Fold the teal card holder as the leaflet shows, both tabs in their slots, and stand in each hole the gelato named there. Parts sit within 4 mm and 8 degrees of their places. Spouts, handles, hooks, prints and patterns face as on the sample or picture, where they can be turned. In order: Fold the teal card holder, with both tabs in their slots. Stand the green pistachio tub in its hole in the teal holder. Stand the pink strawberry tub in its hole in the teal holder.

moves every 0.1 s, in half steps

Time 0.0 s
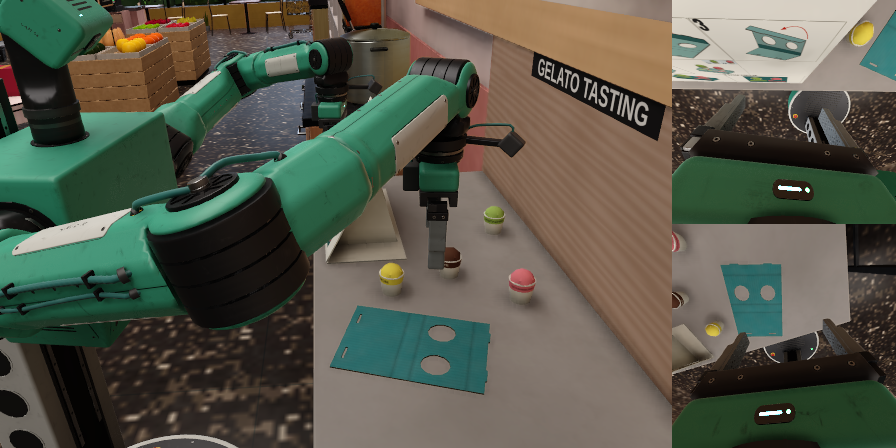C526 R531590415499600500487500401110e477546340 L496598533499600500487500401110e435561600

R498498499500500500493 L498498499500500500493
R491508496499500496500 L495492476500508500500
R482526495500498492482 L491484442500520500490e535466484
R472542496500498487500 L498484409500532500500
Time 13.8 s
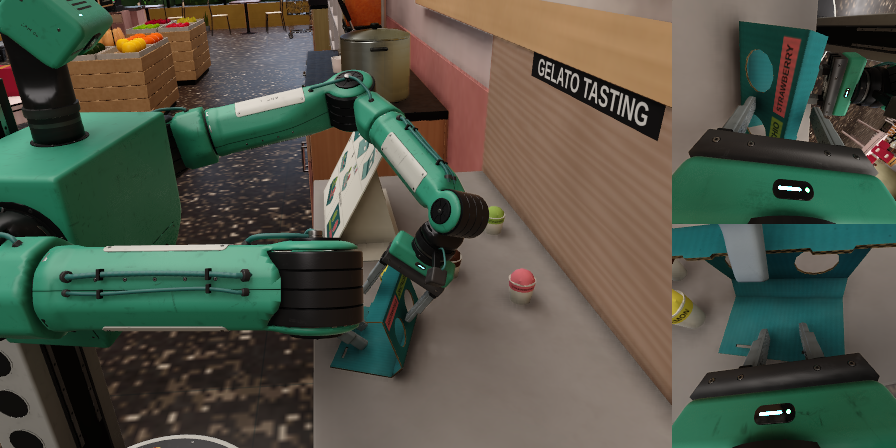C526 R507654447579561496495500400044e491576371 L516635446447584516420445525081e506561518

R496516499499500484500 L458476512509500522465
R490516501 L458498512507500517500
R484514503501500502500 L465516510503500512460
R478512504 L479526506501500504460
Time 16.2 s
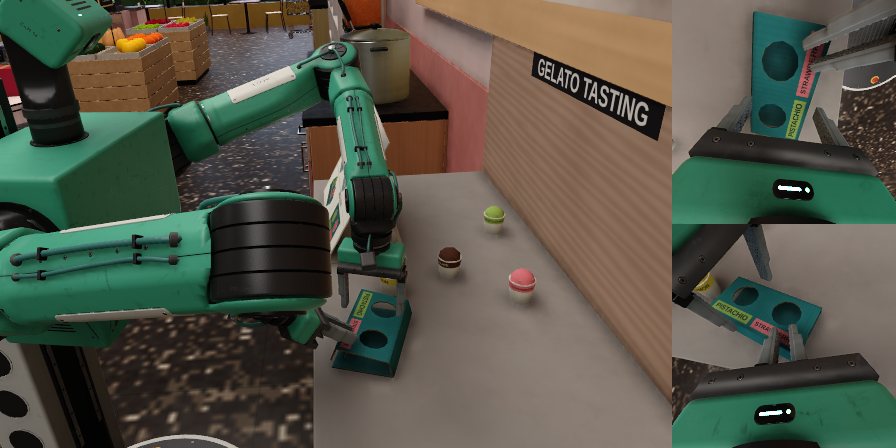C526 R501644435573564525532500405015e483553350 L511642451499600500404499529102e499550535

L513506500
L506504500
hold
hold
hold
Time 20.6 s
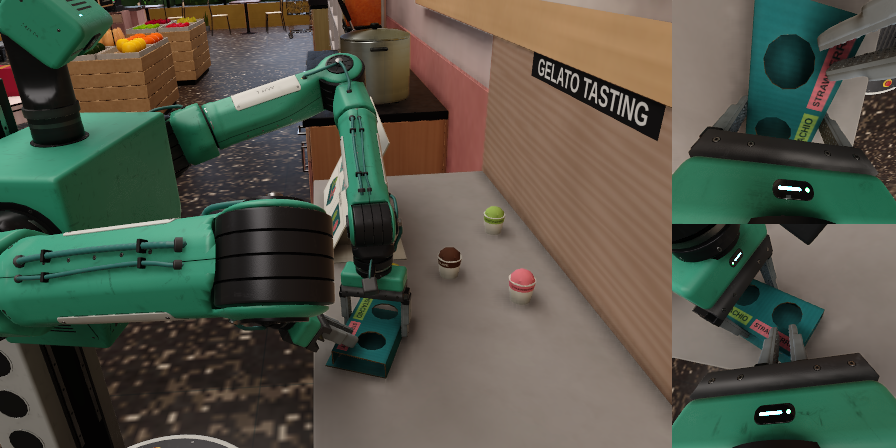C526 R501645435573564525532500405015e483555350 L512654452502600499405502530097e501555533

R498514499
hold
hold
hold
R498500499 L498496499501500502509
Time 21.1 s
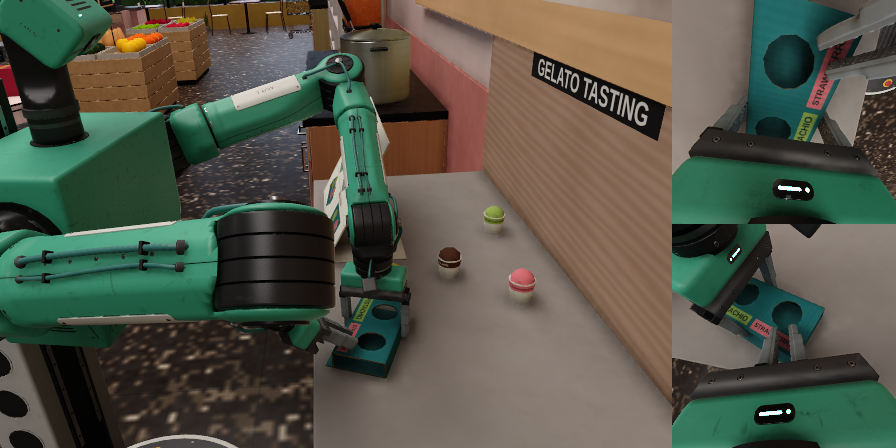C526 R501646435573563525532500405015e484556350 L512654452502600499405502530097e501555533

R498492499 L498496499501500502513
R493478498 L496486501501500504500
R492466494501502502508 L494472502
R516462475501504504500 L494456502
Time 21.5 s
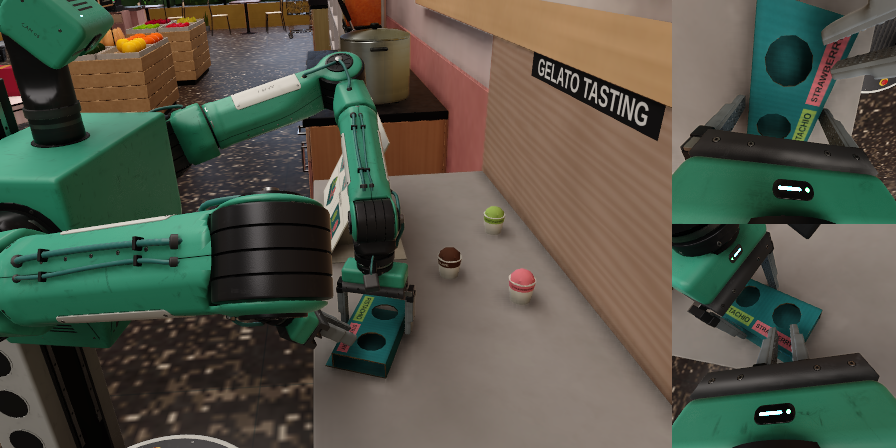C526 R500642434572564524532500405023e482552349 L512651452500600500405500530110e500554534

R547468453500508506511 L492446500
R570470434498510509500e456476421 L474438503e485464513
R582472424499512511510e453486416 L448436507e480458516
R587472419499514511500e453492424 L424432510e477456521
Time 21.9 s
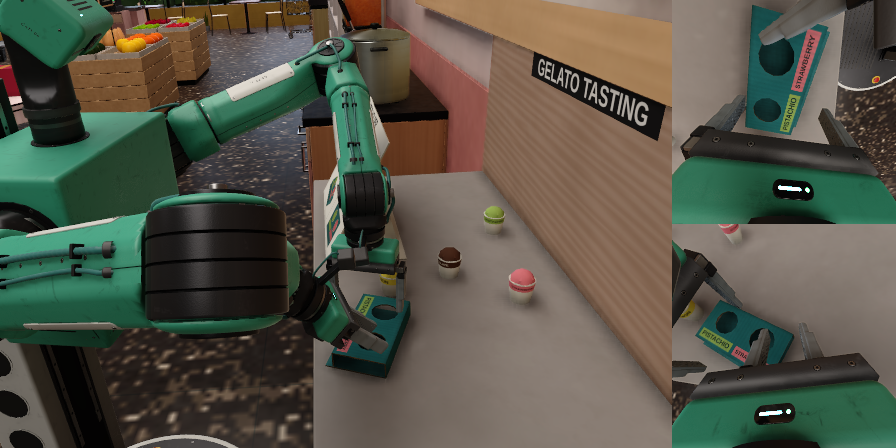C526 R514636421570569519525501403044e474546334 L507639453500600500405500530110e497546537

R587474419499514511511e458500435 L408428514e473454522
R587480419499514511500e466496454 L399430517e471454523
R589482420499512511510e475492470 L396438516501500502500e472458519
R589482420496512509500e481510472 L410456514e480468510
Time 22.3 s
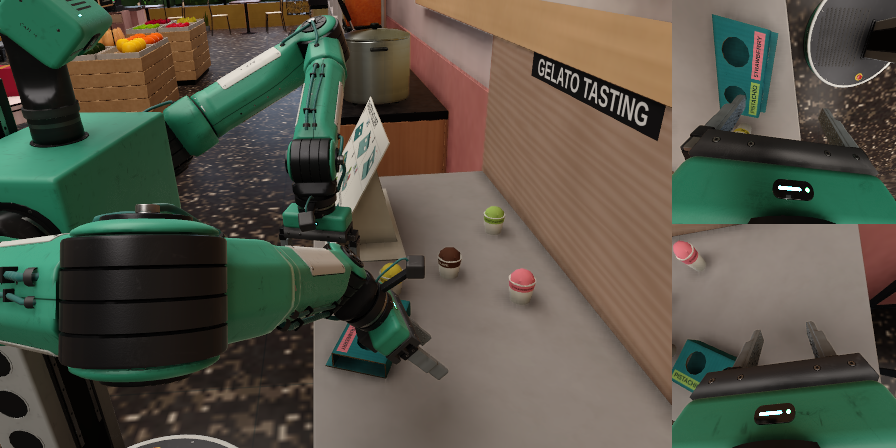C526 R531632406566574513516502401064e466545323 L489626455501600500405501530110e490536542

R589484418496514509503e490512480 L432472511e485478504
R587488419499514511500 L462486505e494492502
R589488420499514511500
R587488420499514511500
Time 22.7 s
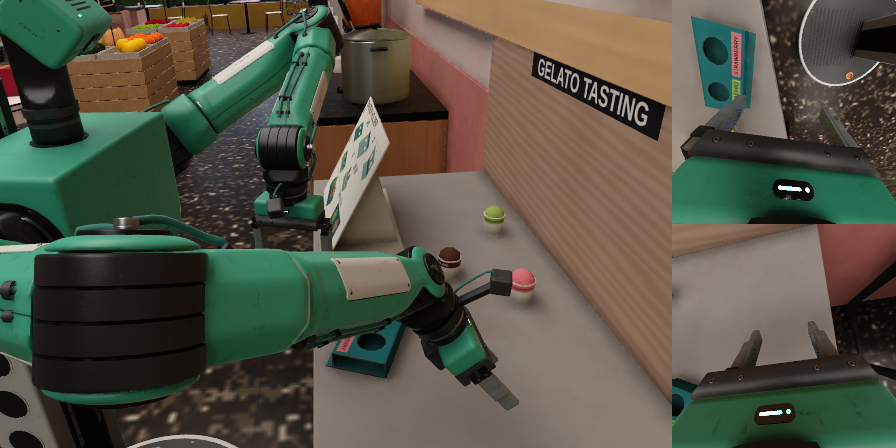C526 R553629386559580505505502400068e464546320 L477620457500600500405500530110e488533543

R587490420499514511500
R587490420496514509500 L498500501
R583492422496512509500
R569494436498510509500
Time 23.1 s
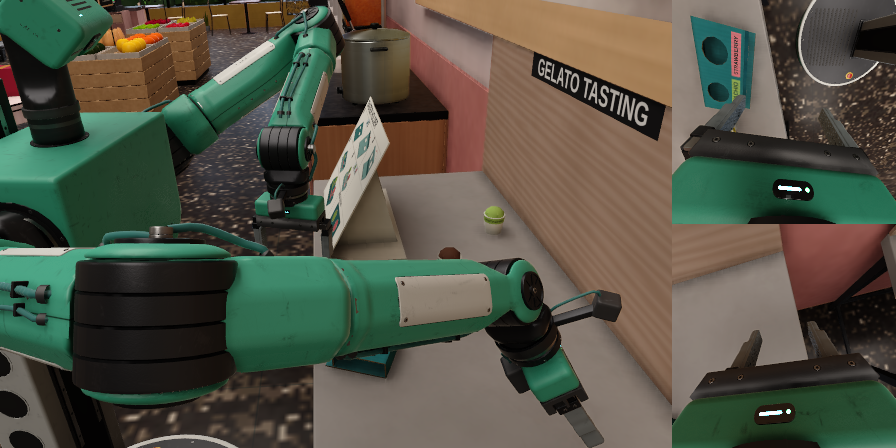C526 R572628369553585498495501400068e468550324 L477620457500600500405500530110e488533543

R551496452500508506500
R526496476
hold
hold
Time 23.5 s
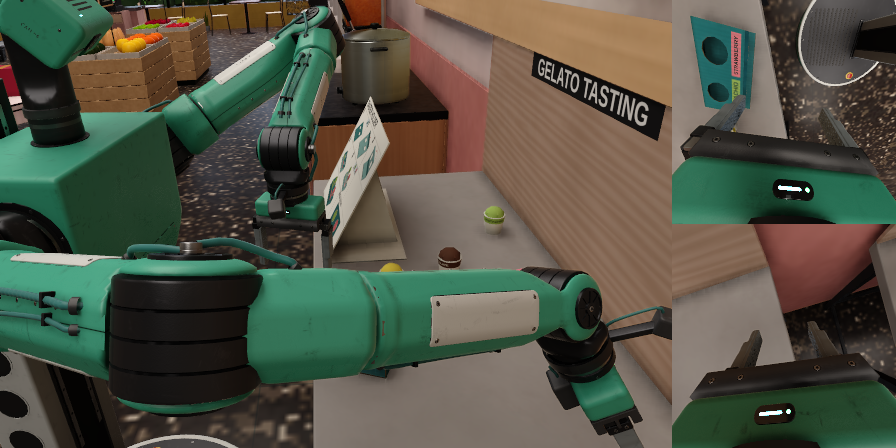C526 R580628362550587497492501400068e471553326 L477621457500600500405500530110e488533543

hold
hold
hold
hold
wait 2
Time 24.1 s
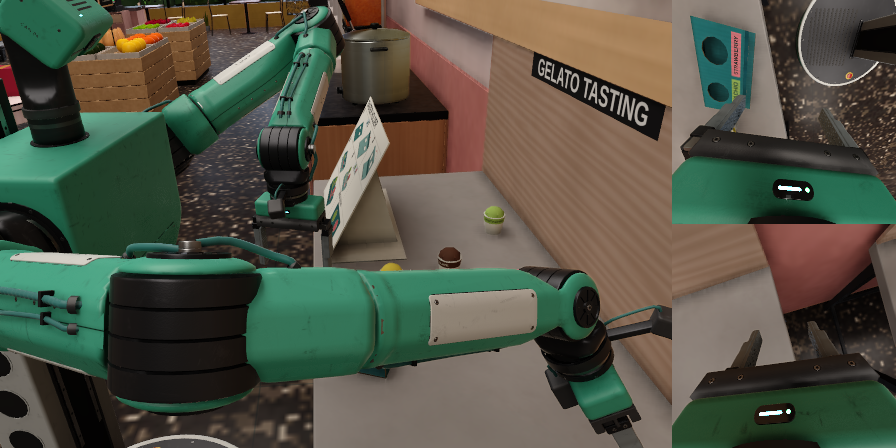C526 R580628362550587496492501400068e471553326 L477620457500600500405500530110e488533543

B500502503
B501510513
B502520527
B502531540
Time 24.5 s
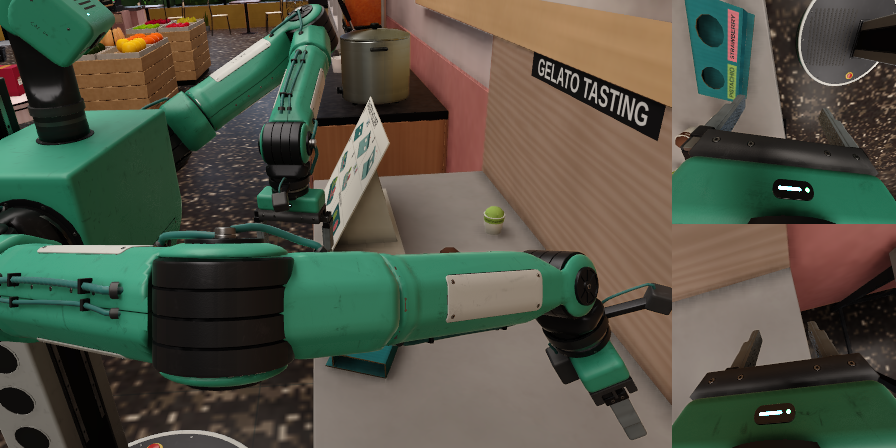C526 R585628378550586500497501400068e476553333 L477620467500600500403500524110e485533551

B502540552
R498496507 B503548561
B503552568
B502556573
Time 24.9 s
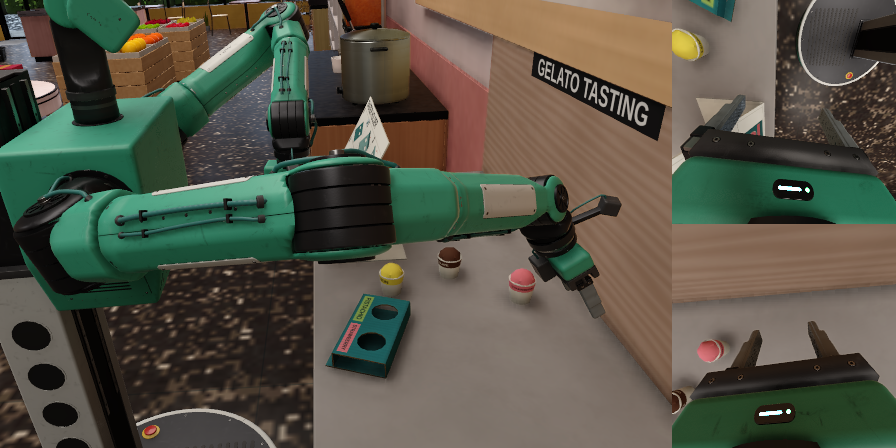C526 R597628440549587509516501401068e498553372 L475621507500600500400500506110e468533588

B502556574
B502556573
B502553570
B502547562
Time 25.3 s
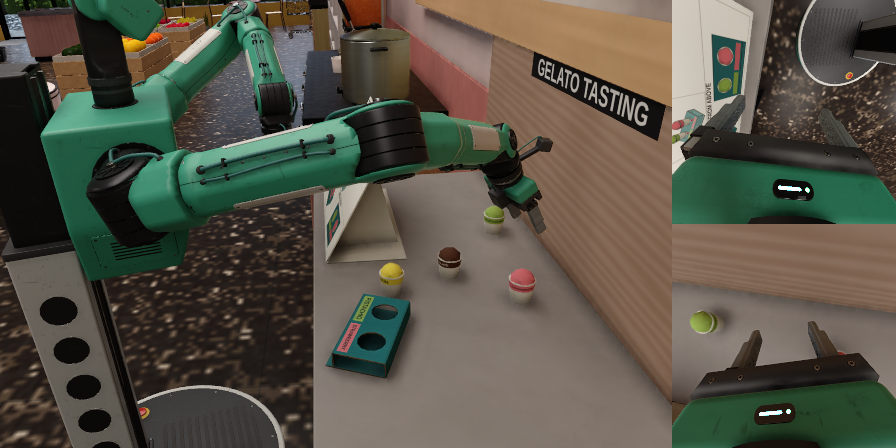C526 R596628510546587519537500407068e514553422 L462621549500600500401500484110e438533627

B502539553
B502531541
B502521528
B501510514
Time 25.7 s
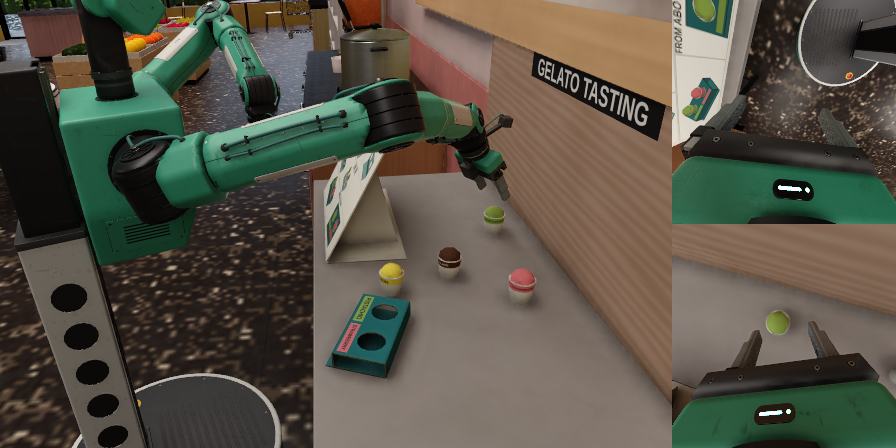C526 R590627545544587523547500412068e518553453 L452621569500600499404500473110e417533646

hold
hold
R498498499500500500500
hold
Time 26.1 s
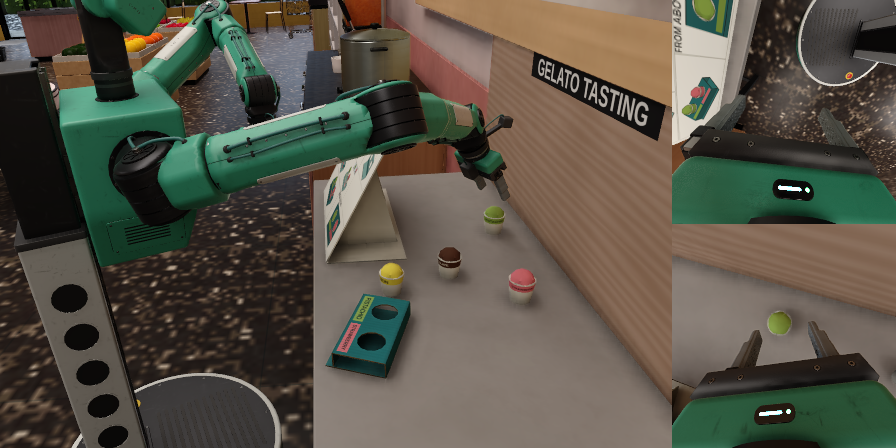C526 R590628544544587524547501412068e519553455 L453620568500600500404500473110e415533647

R497496503
hold
hold
hold
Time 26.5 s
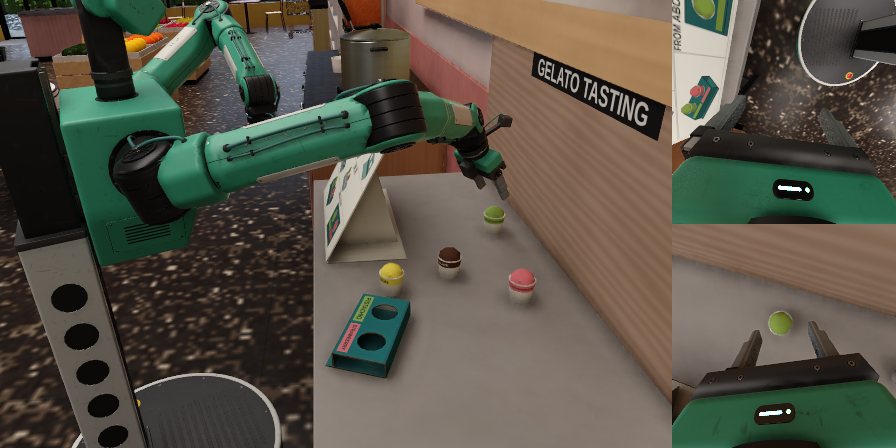C526 R590628544544587524547500412068e519553455 L453620568500600500404500473110e415533647

hold
R497520505500500500496
R497544511
R498556513500500500496
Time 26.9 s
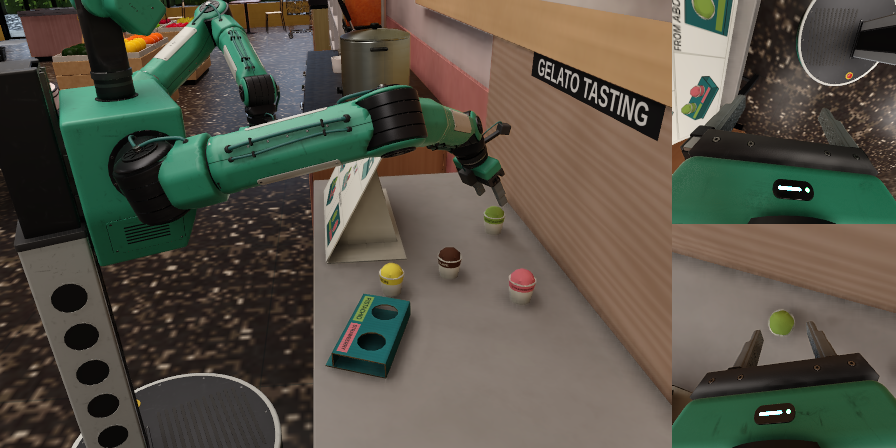C526 R590634546544587524547500412060e519556457 L453620568500600500404500473110e415533647

R501554512
R508546512
R514540511500500500496
R513528509
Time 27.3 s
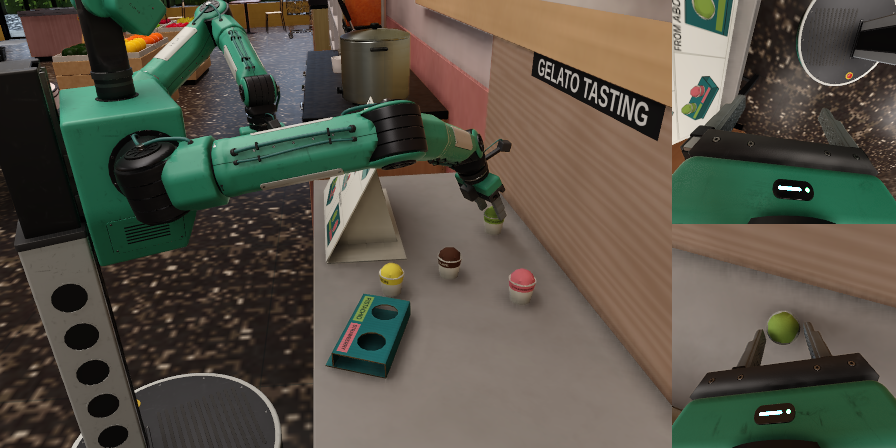C526 R592643548544587523547500412056e520562461 L453620568500600500404500473110e415533647

R508518506499500498496
R502508501
R499500498500500500496
hold
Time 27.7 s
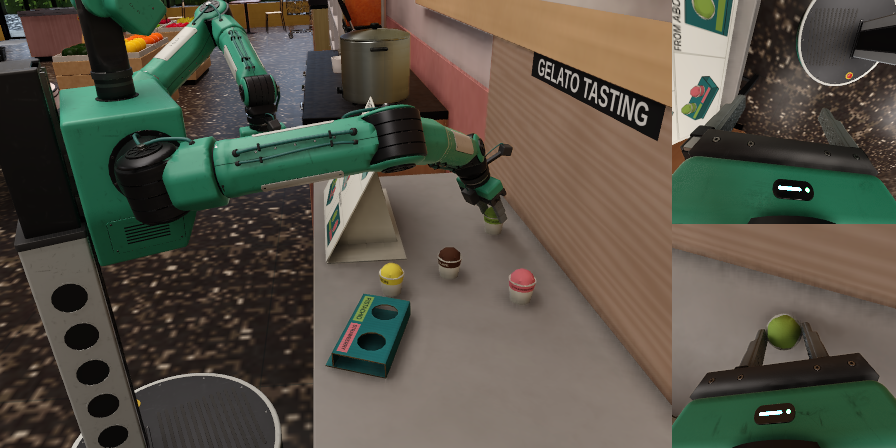C526 R594646549544587523547500412051e521565463 L453621568500600500404500473110e415533647

R498498499500500500496
hold
hold
R497480470500502500500
R496460437500504500500
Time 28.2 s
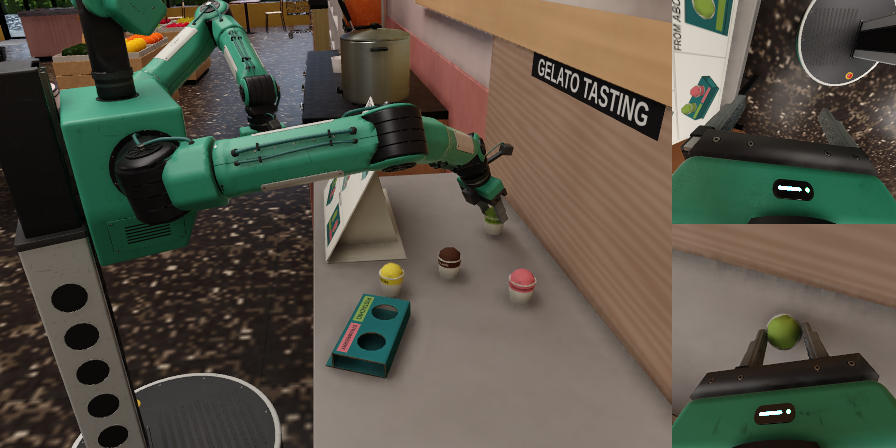C526 R594644545544587523546500411051e521564461 L453621569500600500404500473110e415533647

R492444409502506499500e491456417
R482442397500506500500
R475442393500506500500e481476391
R470448390500510500500e478492388
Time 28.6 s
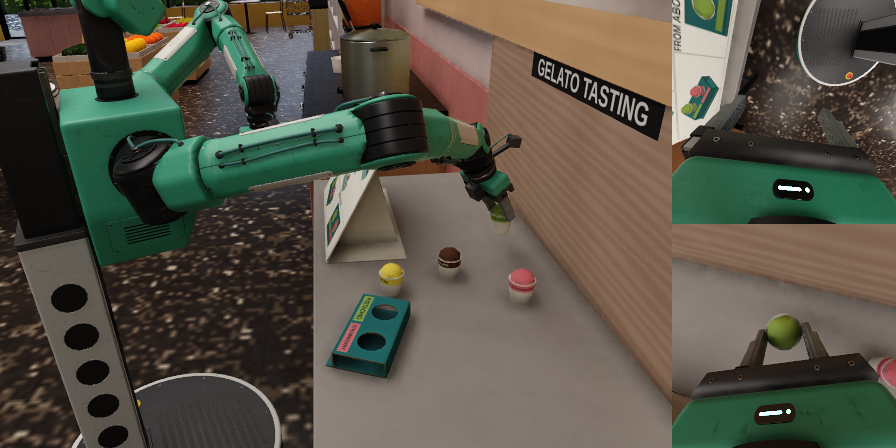C526 R590632523546586521542500409051e517555440 L453620568500600500404500473110e415533647

R466452389500520500500
R458456391501528502500
R448462392499538502500e464498411
R441468390498546501500e463508415
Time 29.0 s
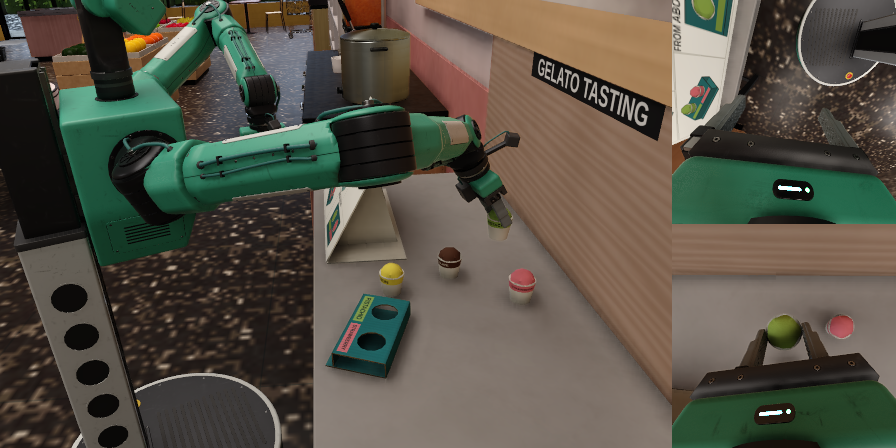C526 R582624502548587512524500403051e510553417 L453621568500600500404500473110e415533647

R434476394500554500500
R426480397500558500500
R417488401498560501500
R411496407498562501500
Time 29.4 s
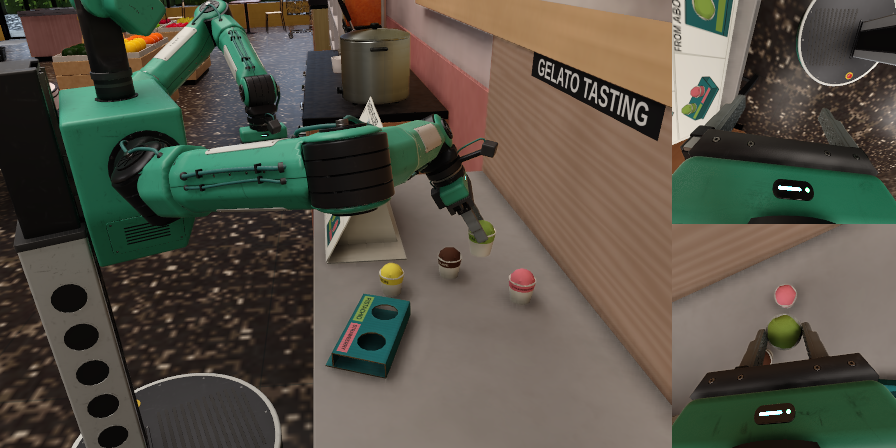C526 R566621480549587492483500401051e501554401 L453620568500600500404500473110e415533647

R401506416500562500500e472526454
R397512424500562500500e476530459
R391520434501562502500e481524470
R386528446501562502500e489520482
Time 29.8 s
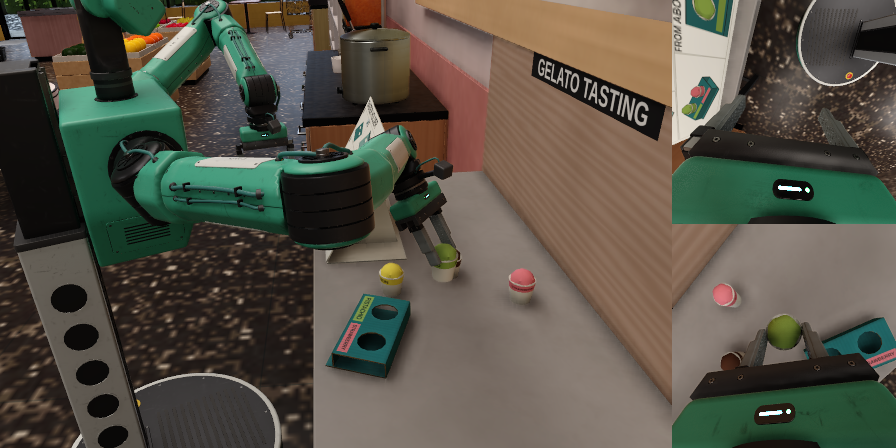C526 R542624462539587469437501423051e495559392 L453620568500600500404500473110e415533647

R383536457499562502500e495514489
R386540466498558501500e502512499
R403536480498550501500
R426528490500538500500
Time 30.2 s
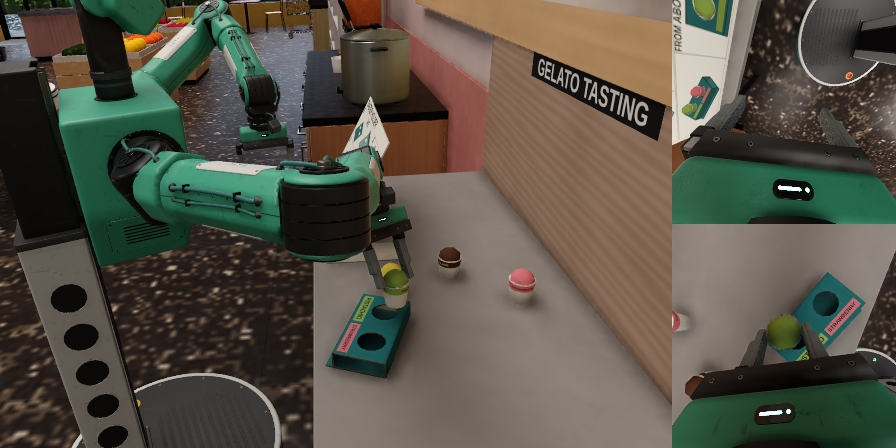C526 R520632455524587456412500453051e494563390 L453620568500600500404500473110e416533647

R459516495500522500500
hold
R496498501
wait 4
R499498502
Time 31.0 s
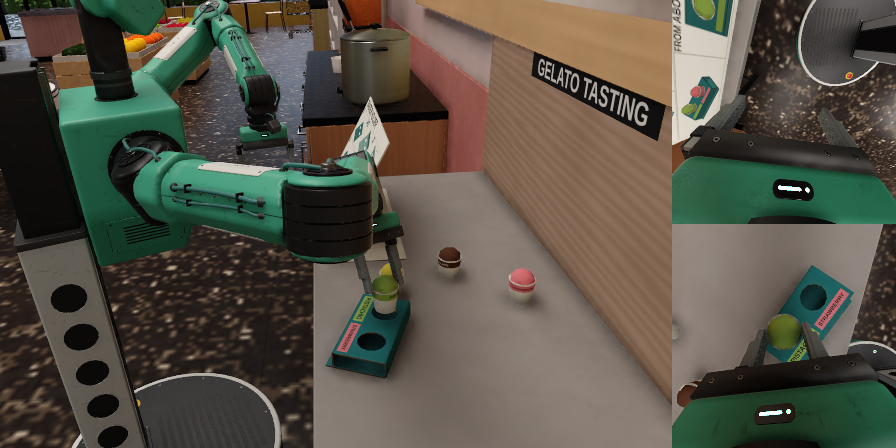C526 R517634455521587455409500458051e495564391 L453620568500600500404500473110e416533647

hold
hold
hold
R497506503
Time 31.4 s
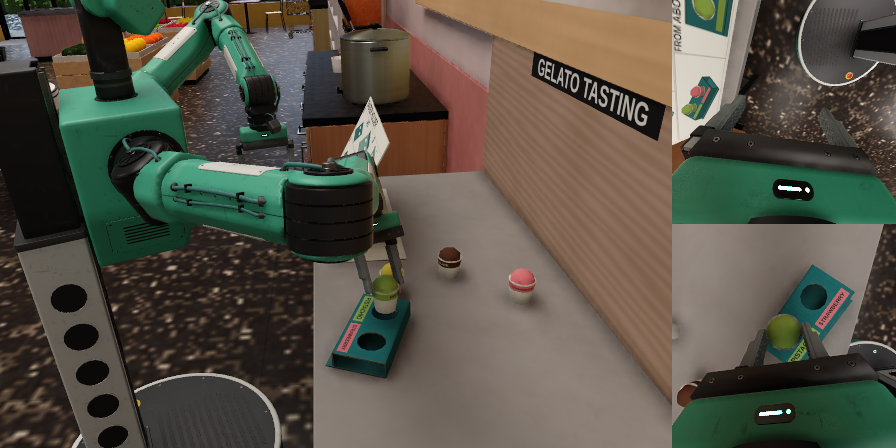C526 R517634455521587455409500458051e495564391 L453620568500600500404500473110e416533647

R497518505
R497532503
R496540501
R498536501
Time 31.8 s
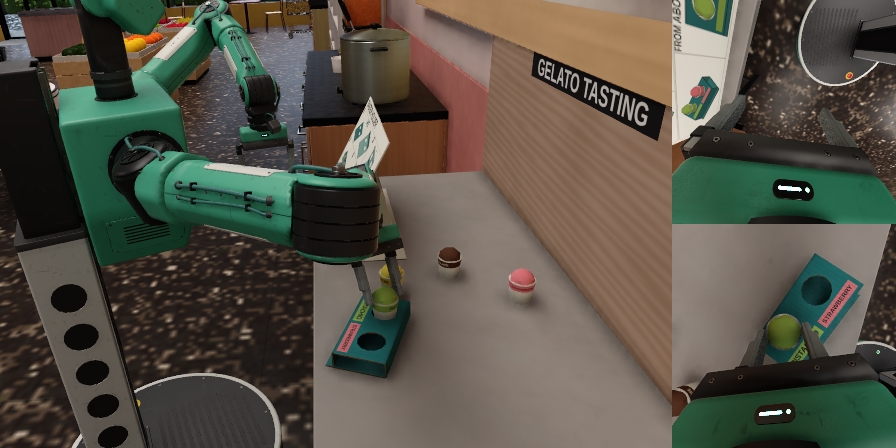C526 R517641456521586454409500458051e497565393 L453621568500600500404500473110e416533647

R498528501
R496520501
R496512501
hold
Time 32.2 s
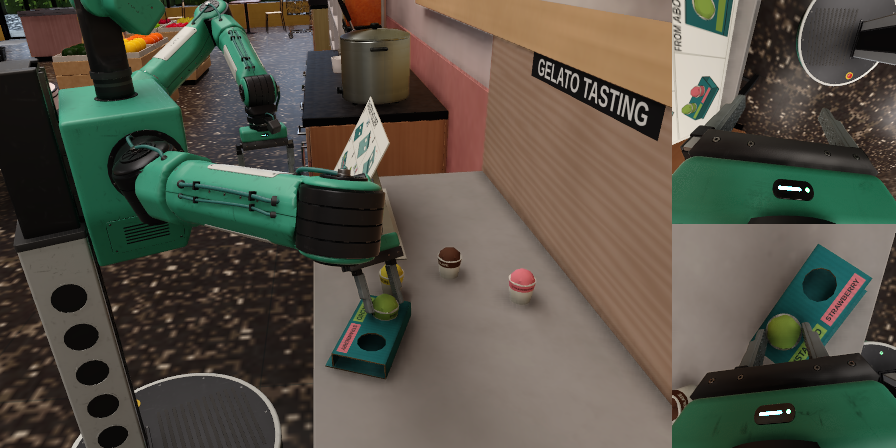C526 R517645456522586454409501458052e498567394 L453620568500600500404500473110e416533647

R498506499501500502500
hold
hold
R498498501500500500500
hold
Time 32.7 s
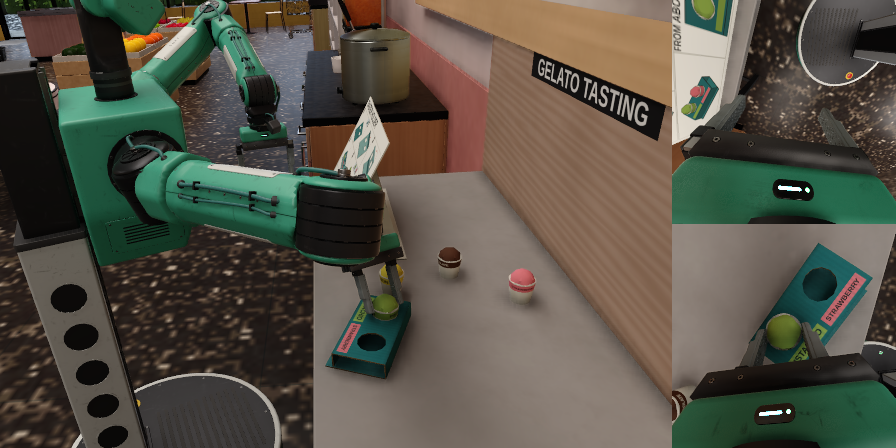C526 R517645456521586454409500458051e498567394 L453621568500600500404500473110e416533647

hold
hold
R498498501500500500516
hold
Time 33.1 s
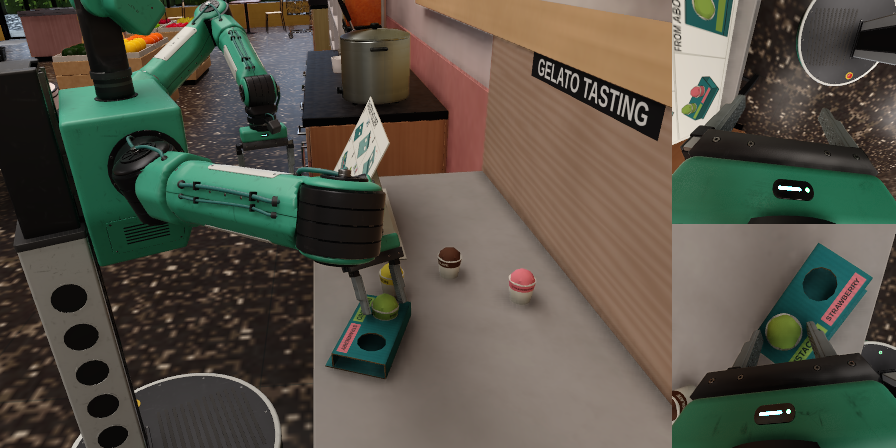C526 R517645456521586454409500458067e498567394 L453620568500600500404500473110e416533647

hold
hold
hold
R495490504
R492478509
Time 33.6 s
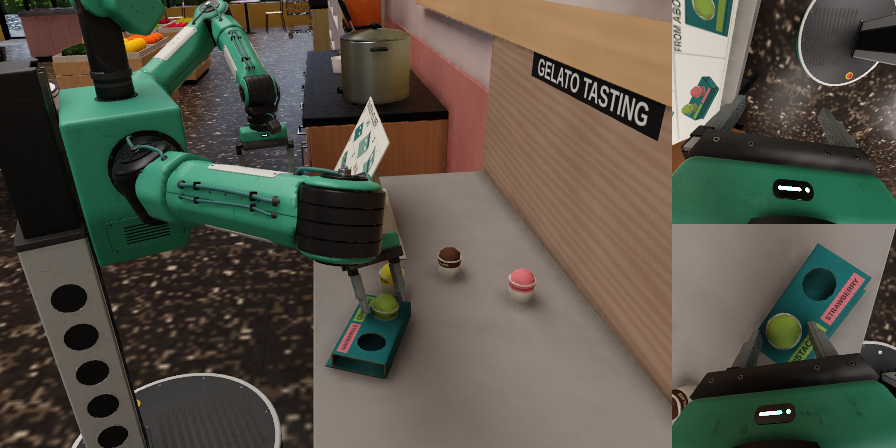C526 R517645456521586454409500458067e498567394 L453620568500600500404500473110e416533647

R489462514
R489446520
R514446521502498501500
R545458518506496505500
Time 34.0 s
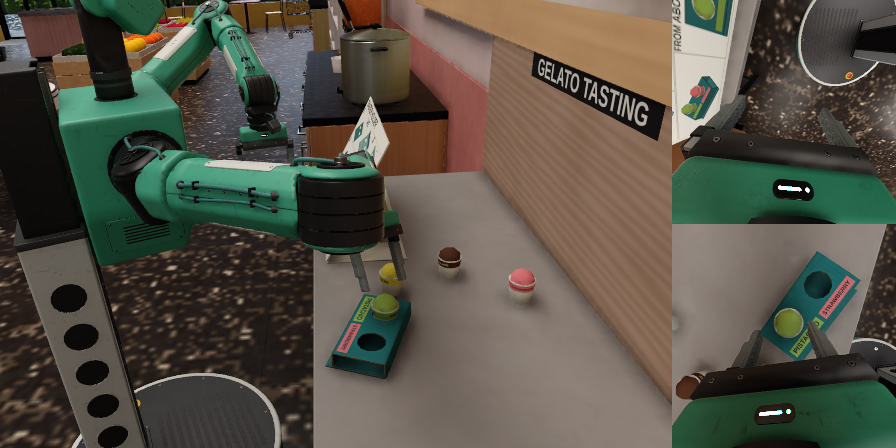C526 R519634460521587456410500457067e499564395 L453620568500600500404500473110e416533647

R574466518507494504500e505484509
R592470521509492504500e509482518
R599474525510492505500e516484525
R600480527510492505500e519488530
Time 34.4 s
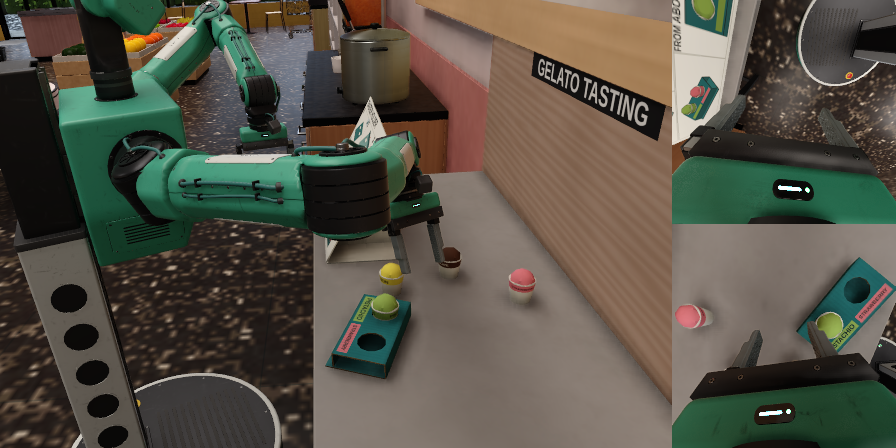C526 R536629464519590462412499453067e500560398 L453621568500600500404500473110e416533647

R602486527509492504500
R603492524509492504500
R603498524509492504500
R603504524509492504500
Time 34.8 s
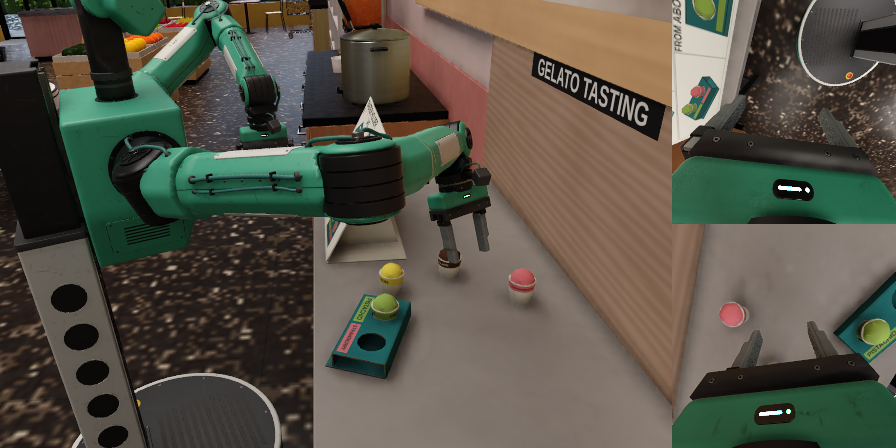C526 R561628470517594470415499448067e505559406 L453620568500600500404500473110e415533647

R603510524509492504500e533506555
R600516521509492504500e531506558
R586522515509492504500
R563526509507494502500
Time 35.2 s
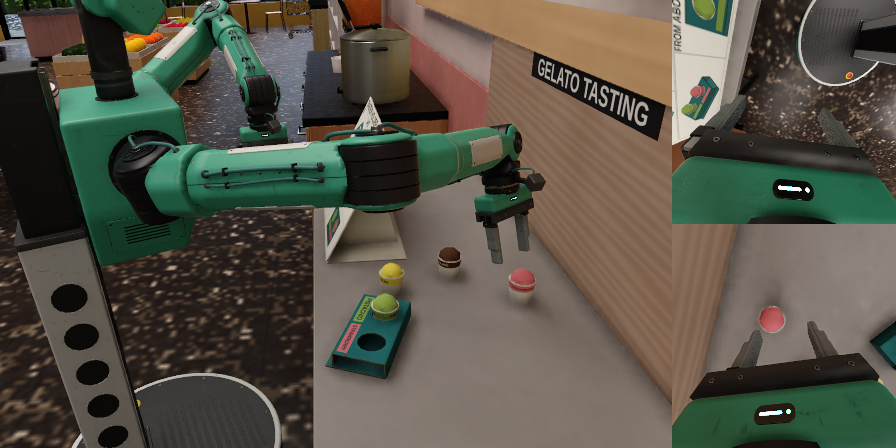C526 R582632474514596478418499443067e512561417 L453621568500600500404500473110e416533647

R535516505
hold
R498500501
hold
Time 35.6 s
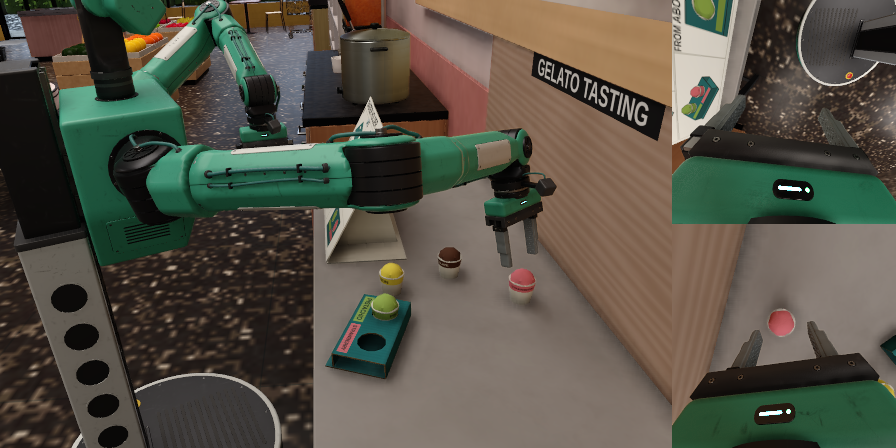C526 R585633475515597479418500443067e513563420 L453620568500600500404500473110e416533647

hold
hold
R502518506500500500496
R507538508
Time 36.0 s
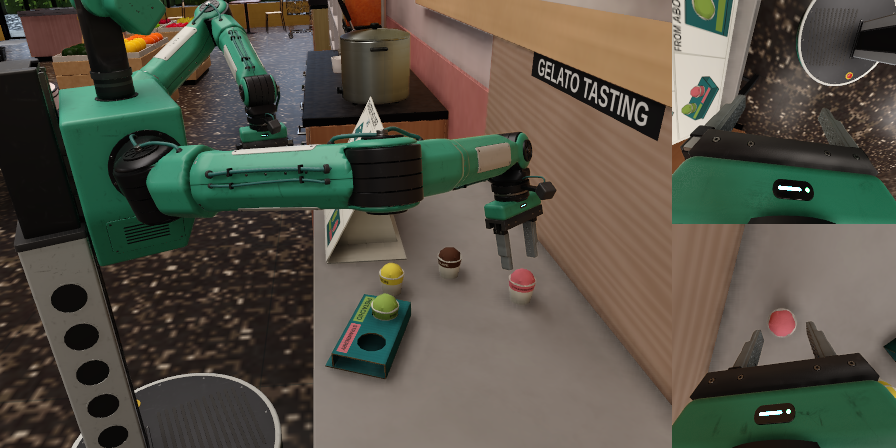C526 R585637475515597479418500443063e513563420 L453620568500600500404500473110e416533647

R507546502500500500497
R505542496500500500496
R502530493500500500496
R501518496500500500496
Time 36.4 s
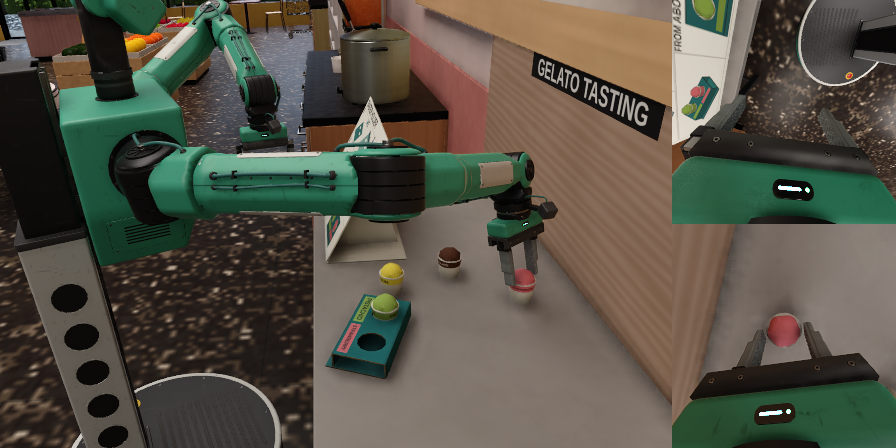C526 R587645474514597479418500443055e515568422 L453620568500600500404500473110e416533647

R499508498500500500496
R498502501500498500496
R498500501499500498496
hold
